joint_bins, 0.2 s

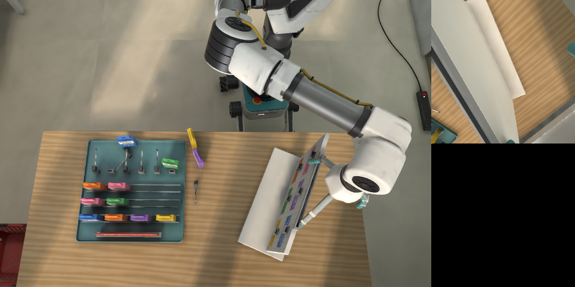R joints 129 14 -109 70 122 -92 44, 686 -50 294, 2 0 -100, 99 13 2, 175, tips 0 -92 201, 83 48 200, -80 59 198. Torso joints 267. Base. Camera 779 -342 1139, -30 3 -95, 10 99 0

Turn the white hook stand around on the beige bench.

127 126 127 121 129 125 138 255 128 128 127 128 128 128 128 128 128 128 128 128 128
